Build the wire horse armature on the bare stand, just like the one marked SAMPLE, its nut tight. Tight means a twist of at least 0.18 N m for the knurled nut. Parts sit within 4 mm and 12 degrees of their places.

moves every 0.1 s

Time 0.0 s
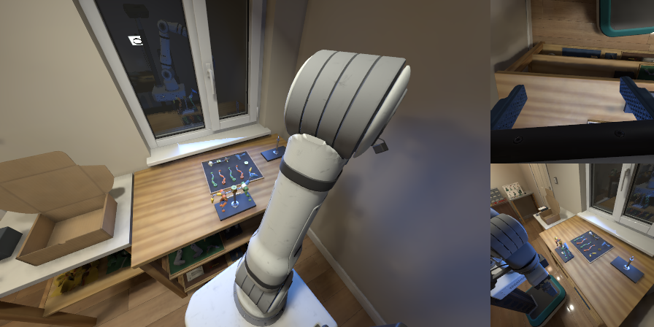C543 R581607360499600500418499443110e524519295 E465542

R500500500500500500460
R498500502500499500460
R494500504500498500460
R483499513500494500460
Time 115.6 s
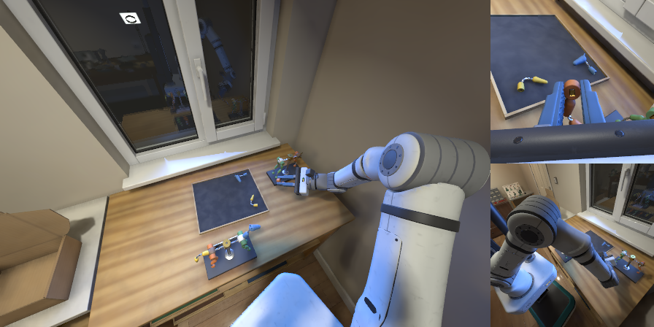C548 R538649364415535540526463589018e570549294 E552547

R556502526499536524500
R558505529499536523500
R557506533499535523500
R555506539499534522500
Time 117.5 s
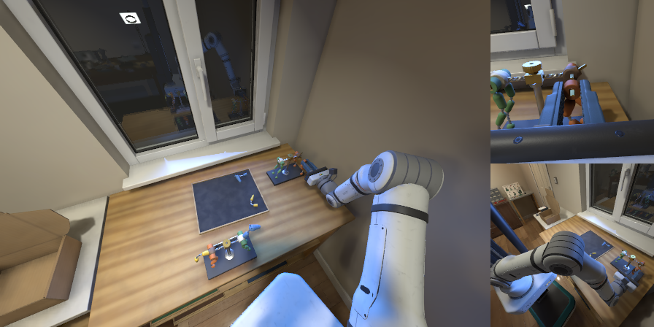C548 R574651397462498592592499538018e581569305 E552547

R498500505
R498500504500500499500
R497500504
R497499504500500499500
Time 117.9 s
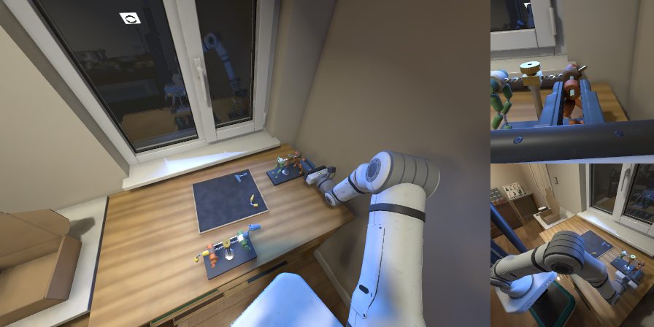C548 R573651399462499592592498538018e580570305 E552547

R498499504
R498500504
R498500504
R499500504
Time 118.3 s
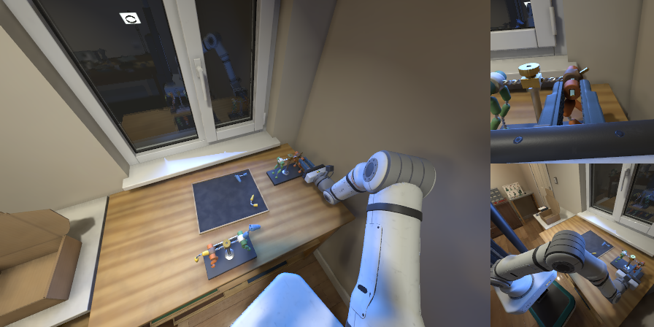C548 R572651401462499592592498538018e579570306 E552547

R499500502
R499500502
R499499502
R499499503
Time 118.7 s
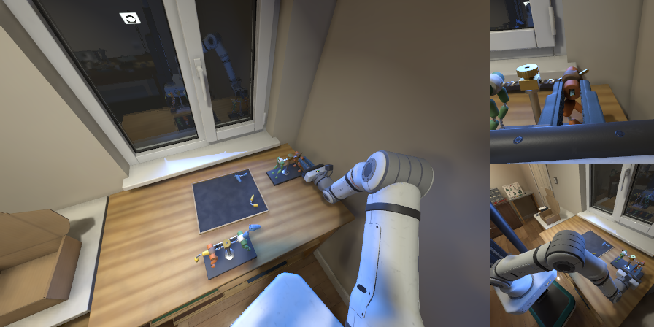C548 R572651402462499593593498538018e579570306 E552547

R498499504
R498499504
R498499504
R498499504
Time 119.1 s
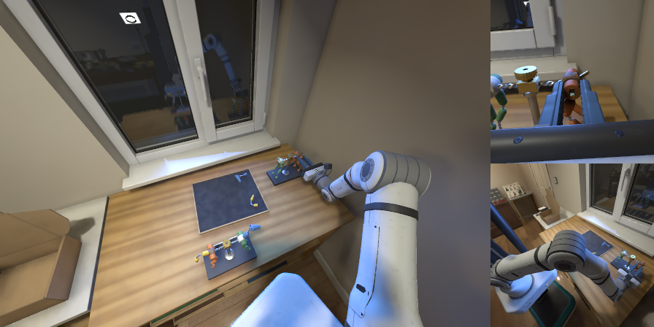C548 R571651403462499592592498538018e578571307 E552547

R498499504
hold
R500500500
R500499500
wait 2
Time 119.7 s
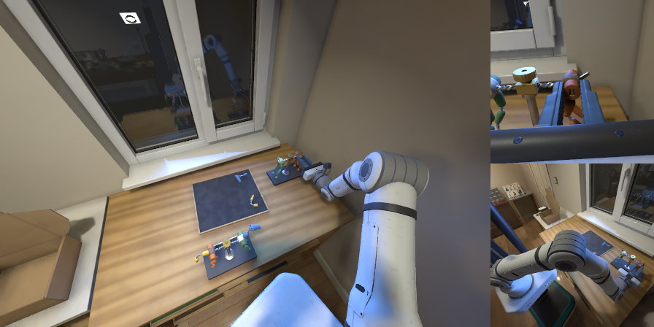C548 R571651404462499592592498538018e578571307 E552547

hold
hold
R500499500500500500511
hold
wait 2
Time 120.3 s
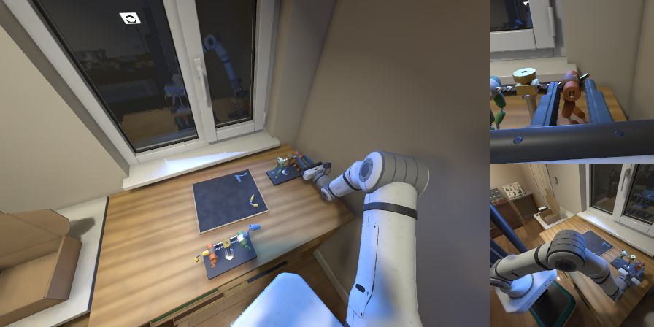C548 R571651404462499592592498538029e578571307 E552547

hold
R500500497
R501500494
R504499485501499500500
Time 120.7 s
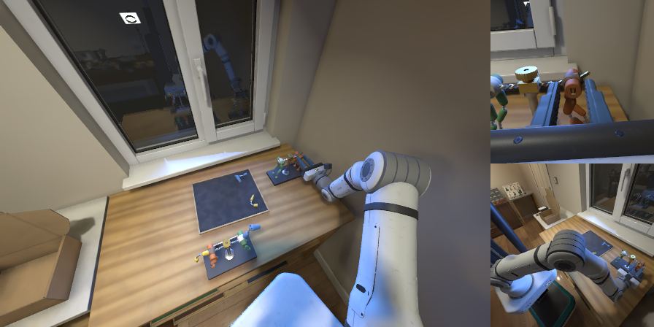C548 R571651402462499592592497538029e578571307 E552547

R507498474501498500500
R491490466499489498500
R465479463498477495500
R446475467496469491500
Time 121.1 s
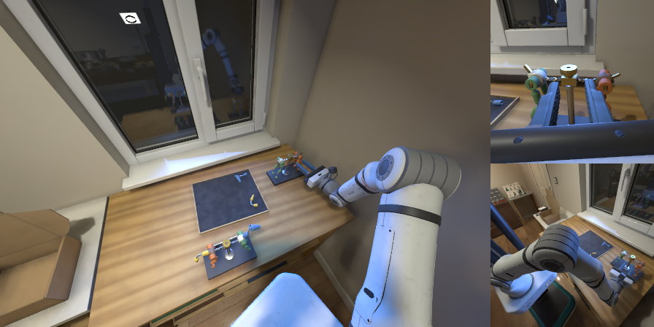C548 R562646388442503581581494558029e581563302 E552547

R437477475495464487500
R438482483494462483500
R443486487493463478500
R451490494493466473500
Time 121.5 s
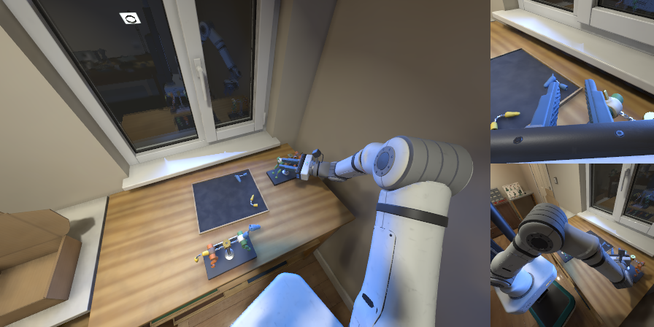C548 R537638380413531539536485592029e571553297 E552547

R458494503494468470500
R462500512495472467500
R463505519496475465500
R461512521498478464500
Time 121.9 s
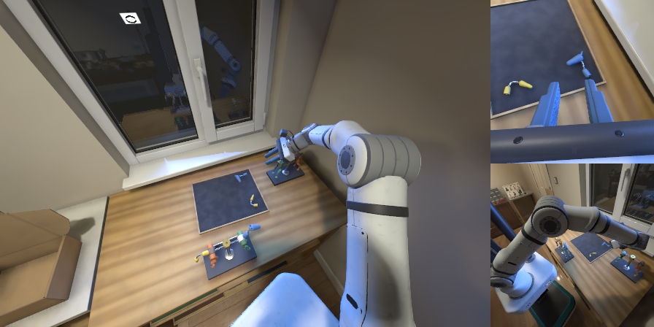C548 R520639386432573502488486598029e556554302 E552547

R459521520500480464500
R459530517502481463500
R460536516505482463500
R466544515508484468500
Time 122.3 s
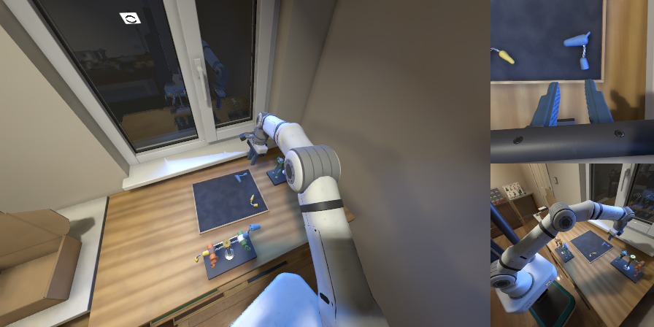C548 R503653394481598493457498590029e534568310 E552547

R474552513509486475500
R485545509507491485500
R494529503
R500514500501499499500
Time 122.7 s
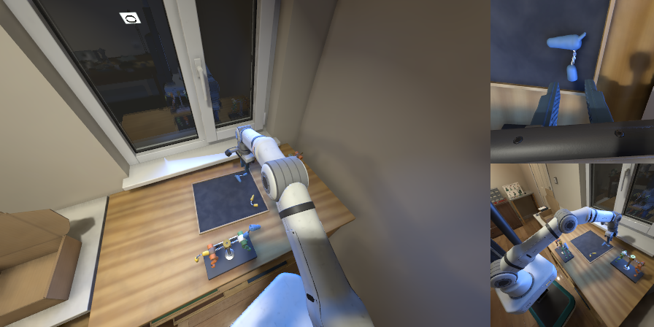C548 R497669397500600500447500585029e522581313 E552547

R501506499
hold
hold
R500504499500500500505
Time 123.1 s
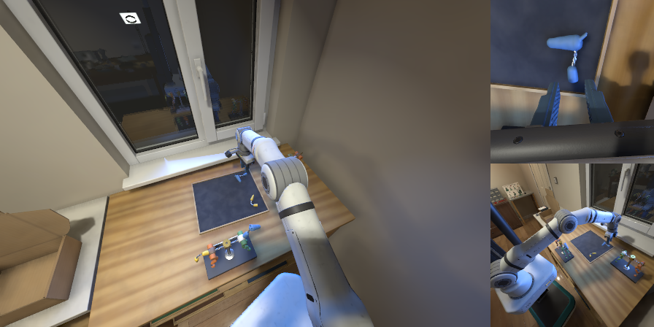C548 R497670397500600500447500585029e521581313 E552547

R500509500
R500515500
R501518500500499500500
R500518499
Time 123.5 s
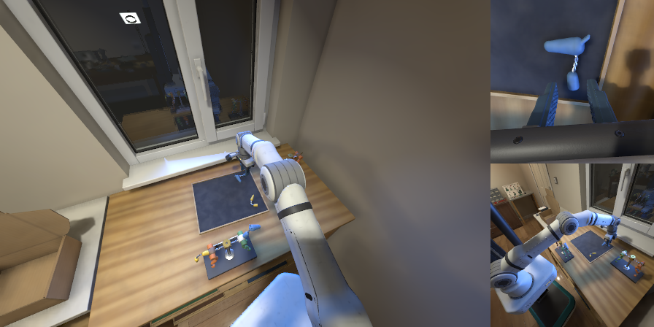C548 R497677397500600500446500584034e521584314 E552547

R500514499
R500513500
R500512500
R500508500
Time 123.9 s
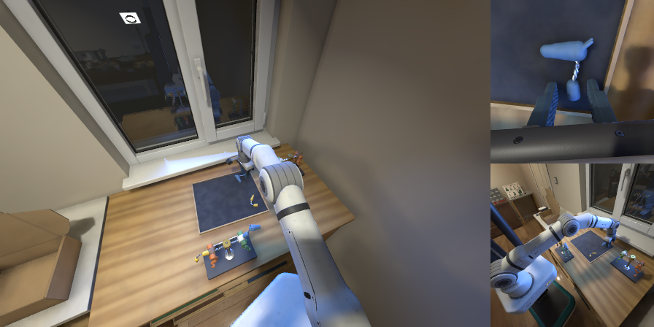C548 R497682397500600500446500584034e521588315 E552547

R500503500
R500501500
R500501500
hold
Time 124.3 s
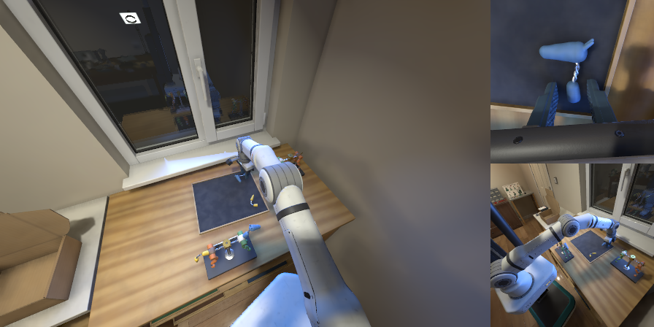C548 R497683397500600500446500584034e521588315 E552547

hold
R500500500500500500466
hold
hold
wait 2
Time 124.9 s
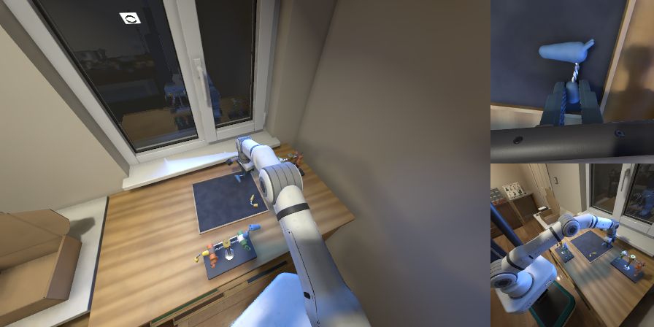C548 R497683397500600500446500584014e521589315 E552547

hold
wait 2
R500499500
R500497500
R500491500
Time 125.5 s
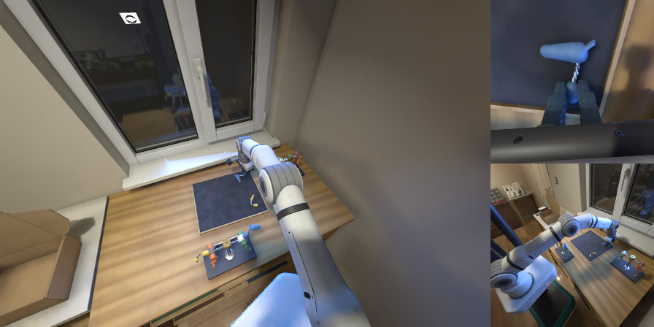C548 R497683397500600500446500584013e521588315 E552547

R501473499499502503500
R503455496498504508500
R511443489495508519500
R519441482492512530500
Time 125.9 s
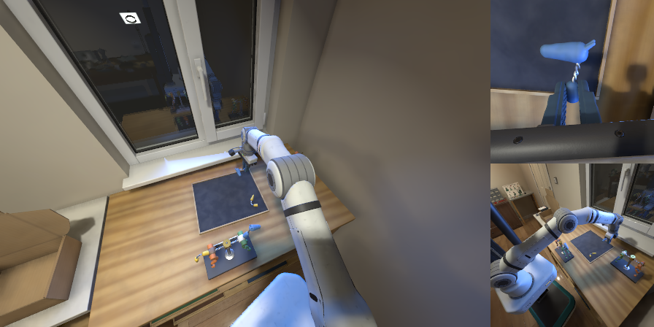C548 R499666395486599497452496588013e527575312 E552547

R527448476492515537500
R531458471493516540500
R534467468496517540500
R536475467500520538500
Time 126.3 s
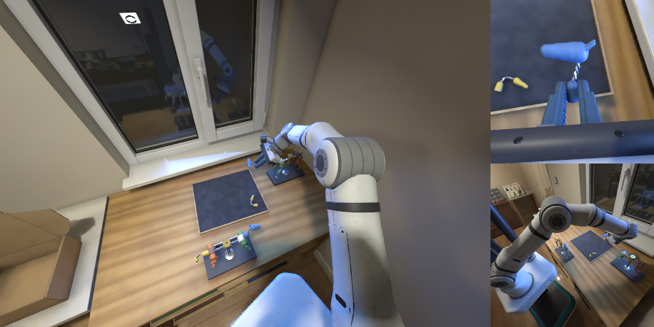C548 R511647383434575499481484597013e549556303 E552547

R536483467502524536500
R535489470504527533500
R533495478506531529500
R532499487506535525500
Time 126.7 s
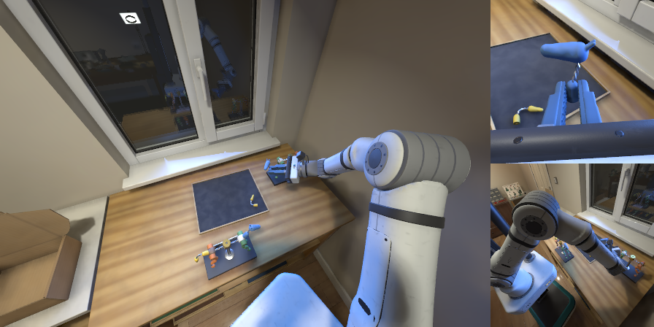C548 R527641371413534536530479593013e565548295 E552547

R532501502506537521500
R531503518505538518500
R523502538505533515500
R513499550505526512500
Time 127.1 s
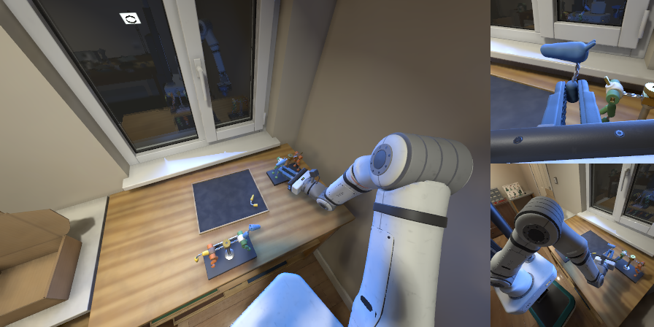C548 R540642378439507579578488562013e567552298 E552547

R504498540503515507500
R498498522501506502500
R496498509
R497499504
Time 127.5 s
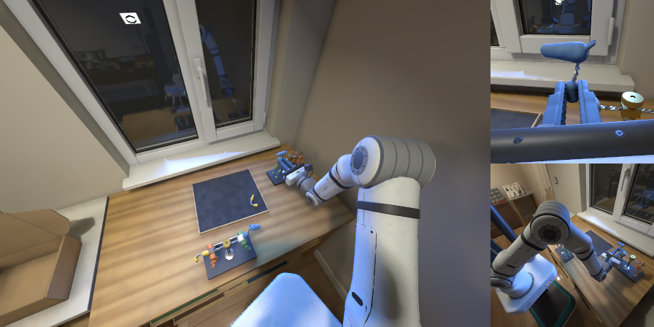C548 R540641389450502587586491550013e563556302 E552547

hold
hold
hold
R499500501502500497500
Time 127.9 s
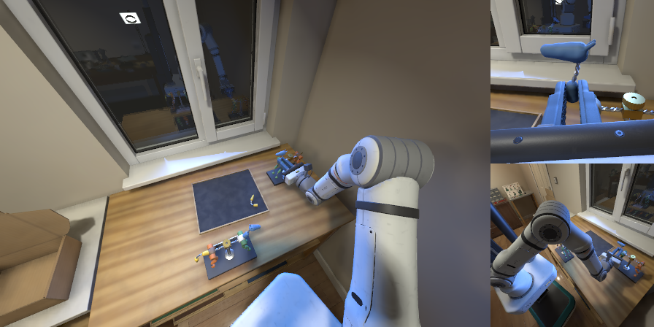C548 R540641390450502586586491550013e563556302 E552547

R498500502504500493500
R496501505507500483500
R494502508510499474500
R494501509512499470500
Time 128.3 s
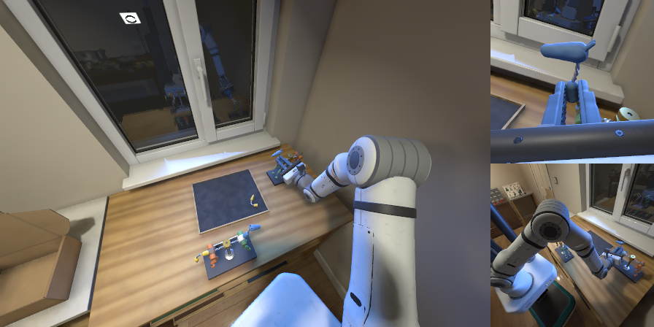C548 R538642392451506587578460547013e561555302 E552547

R495501509512499471500
R496501506508499479500
R497501503504500489500
R499500501502500496500
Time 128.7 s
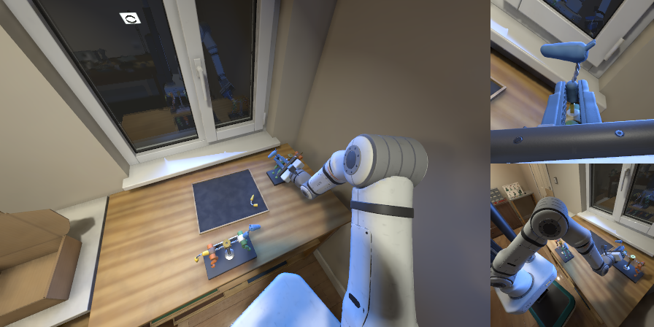C548 R537642395452510587564436542013e559554301 E552547

hold
hold
R501501500500500500500
R502503500
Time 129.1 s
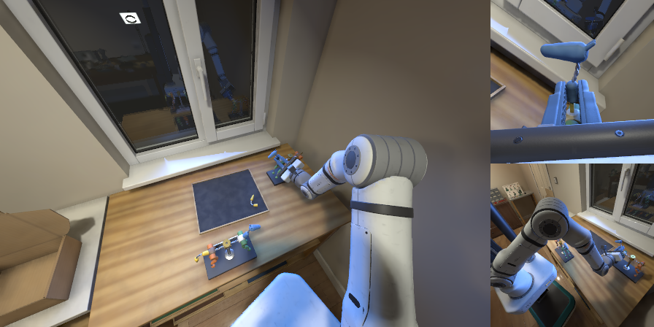C548 R537643395452509587564436542013e559555302 E552547

R502503500
R502502501
R501502501
R501502500
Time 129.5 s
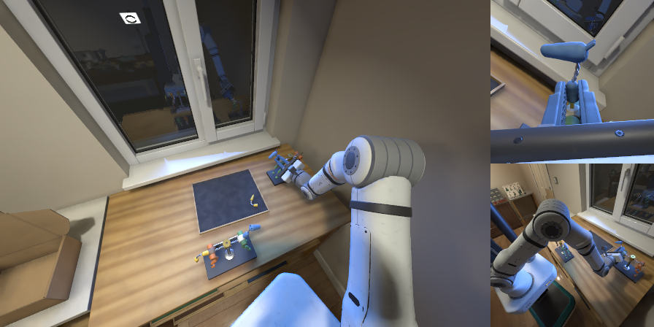C548 R538644395452509587564436542013e560556302 E552547

R501502500
R502503500
R502504501500500499500
R503504501
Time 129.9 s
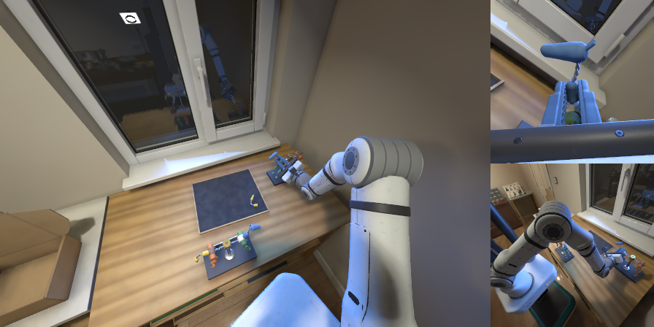C548 R539645395452510587563435542013e560557303 E552547

R502504501
R502504501
R502503500
hold
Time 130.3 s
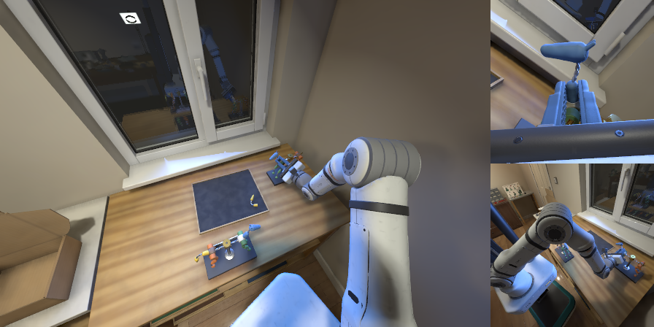C548 R539646396452509587563435542013e561558304 E552547

hold
R500500500500500500500
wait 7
R500500500500500500513
hold
hold
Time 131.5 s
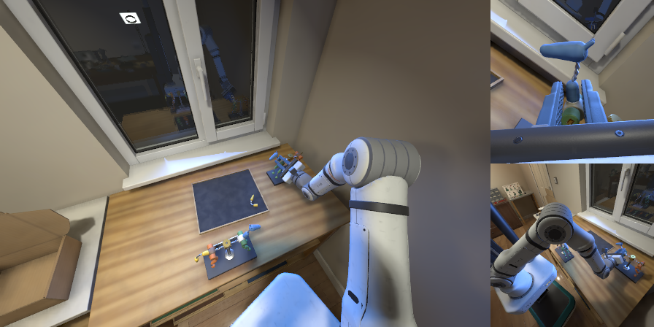C548 R539646396452509587563435542026e561558304 E552547

hold
R500499499
R502500497
R505501492499500500500
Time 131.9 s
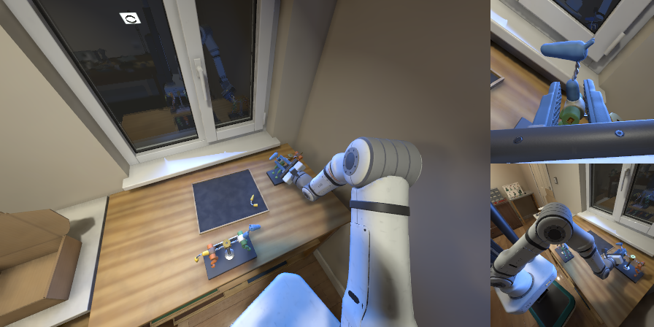C548 R540646395452509587563435542026e561558303 E552547

R507500481497498502500
R504499469493494503500
R491498460484485504500
R479496457475478504500
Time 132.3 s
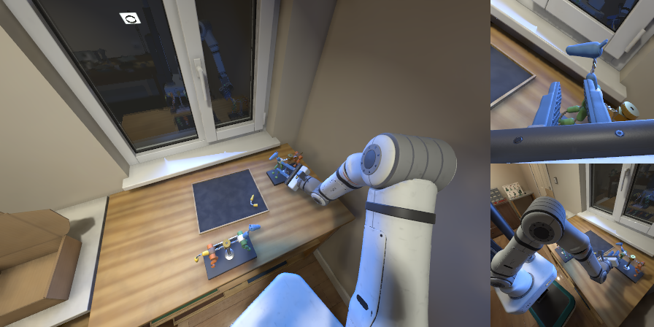C548 R538646381439521576558447562026e565552298 E552547

R475493460471477499500
R477492466470478492500
R479491472472481485500
R482492478476485479500
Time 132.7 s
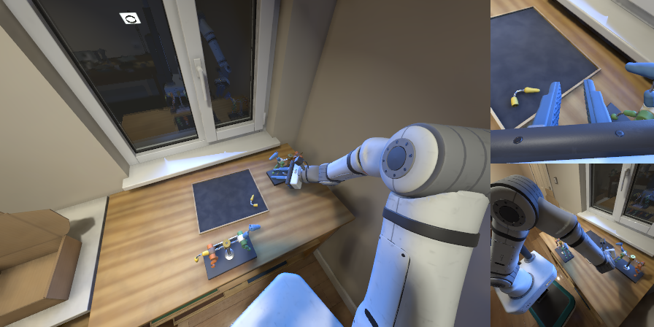C548 R528643366427556539530475592026e561540287 E552547

R482495481479489475500
R482498484482491473500
R480504485485493471500
R478512484487495470500
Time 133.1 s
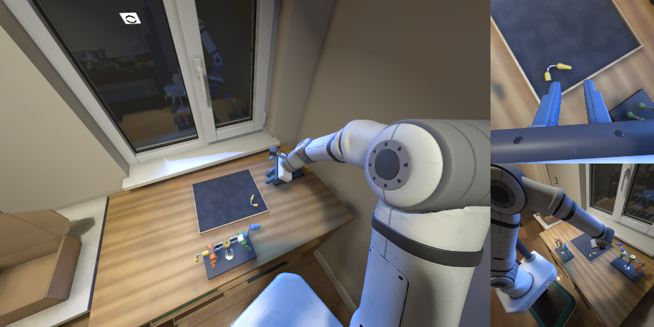C548 R520644359454588512511492599026e549534281 E552547

R477522482490496469500
R478534481492497470500
R481548482495497474500
R485555485497497480500
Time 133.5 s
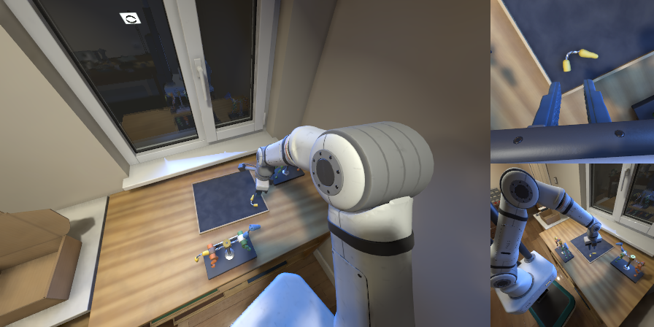C548 R511661351494600501504500600026e533538284 E552547

R492542491499498489500
R498523497
R501509499
R501504499
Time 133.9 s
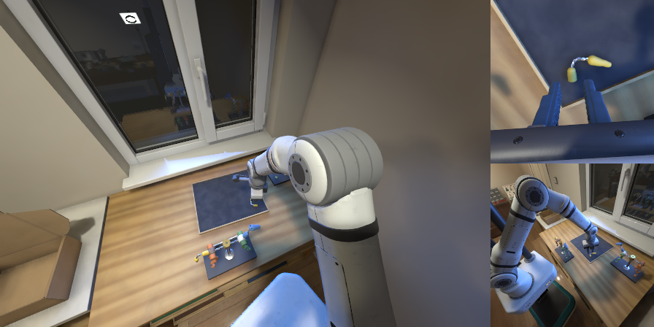C548 R510671349500600500503500600026e528544290 E552547

R500501500
hold
hold
R500500500500500500506
R500504499
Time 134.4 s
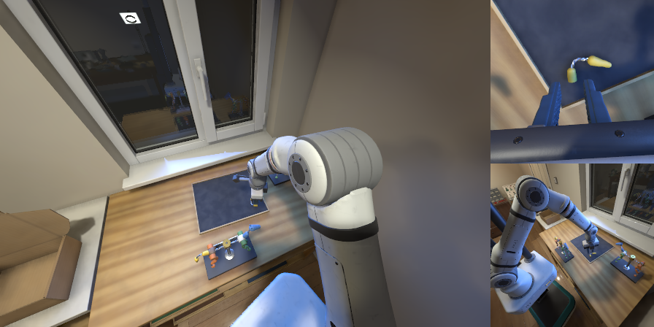C548 R510671349500600500503500600026e528544290 E552547

R500509499499499500500
R500514500
R500518500
R500517499
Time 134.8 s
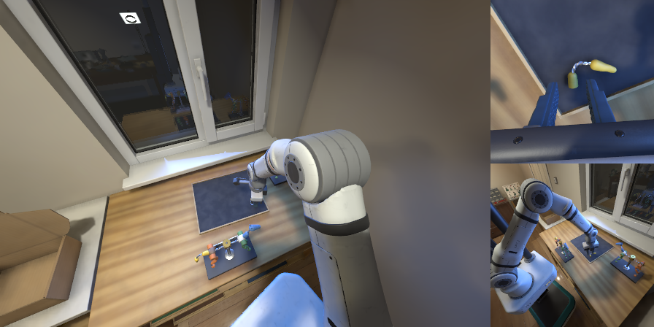C548 R510677349500600499502501600032e527547293 E552547

R500514499
R500513500
R500512500
R500508500
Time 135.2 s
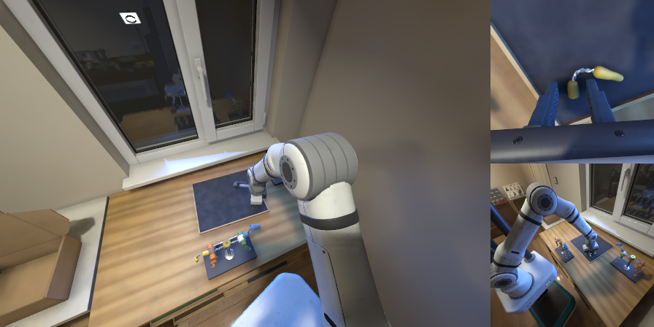C548 R510683349500600499502501600032e526550296 E552547

R500504500
hold
hold
R500500500
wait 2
R500500500500500500468
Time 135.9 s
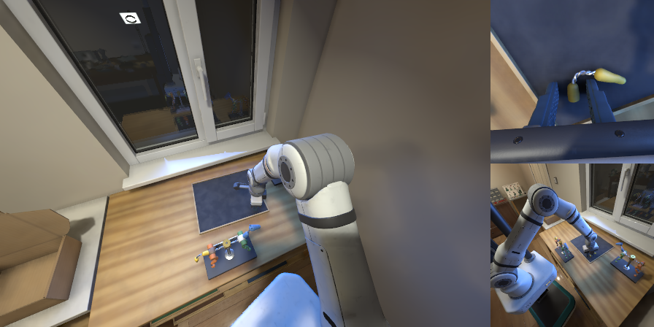C548 R510684349500600499503501600032e526551296 E552547

hold
hold
hold
hold
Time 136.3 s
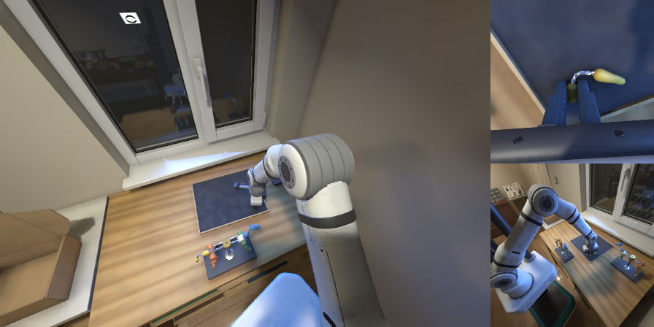C548 R510684349500600499503501600012e526551296 E552547

hold
R500498500
R500495500
R502483501500501501500
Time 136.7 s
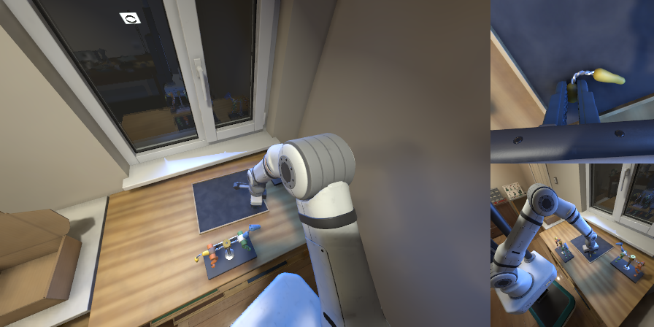C548 R510683349500600499503501600011e526551296 E552547

R505464504500504503500
R516451509499511509500
R530448516498519519500
R541454520498522527500
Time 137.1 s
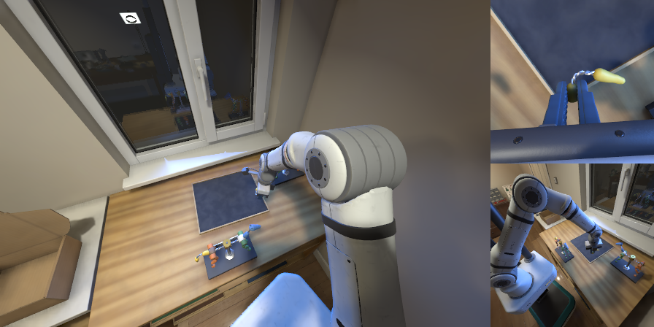C548 R517664353485599500519503598011e537541289 E552547

R547463522500522531500
R548474522504520533500
R549483523509519534500
R549489525514519533500
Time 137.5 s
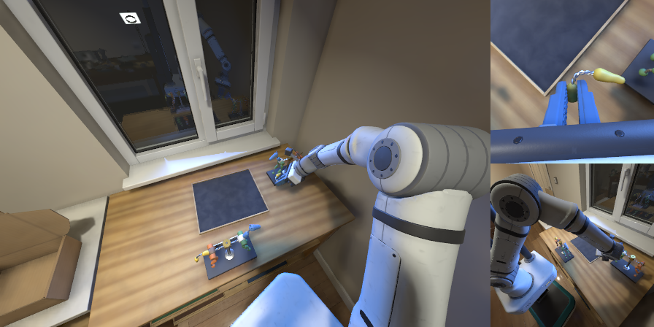C548 R537651363442580516543514589011e560540288 E552547

R549493528518520532500
R548497533522522529500
R549498539525524526500
R549497545526527523500
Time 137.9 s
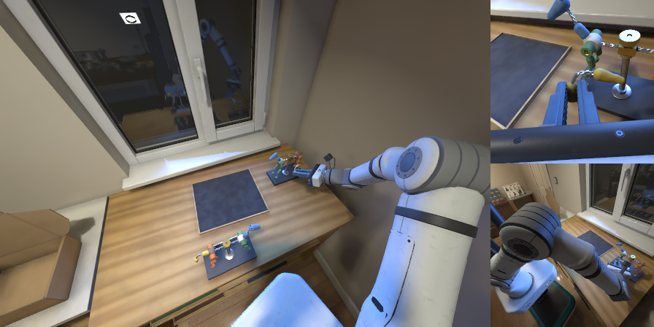C548 R559648378427537557565511576011e579552294 E552547

R550495550526530520500
R544493551522528516500
R530492550517522511500
R514493540511514507500
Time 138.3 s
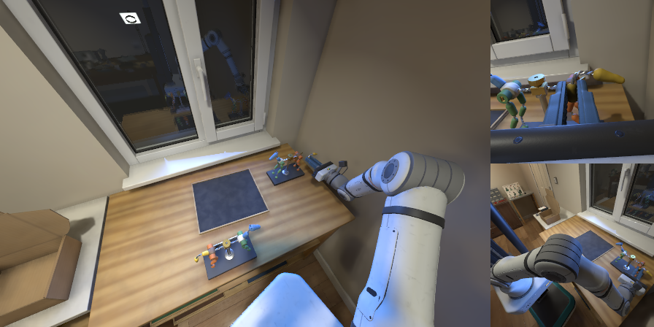C548 R578645399451498587587508549011e585568302 E552547

R501497524
R496500511501502501500
hold
R497501501
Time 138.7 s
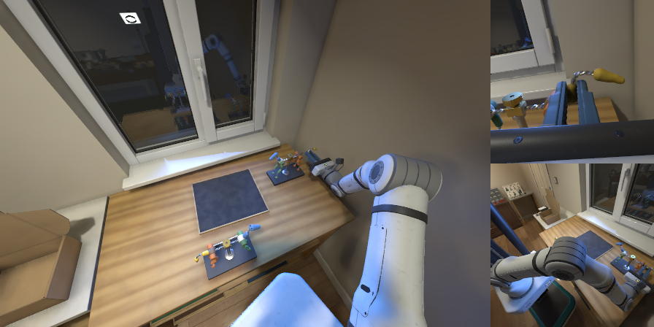C548 R579644406457493590590508544011e584572305 E552547

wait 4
R499500500
hold
R499500500
hold
hold
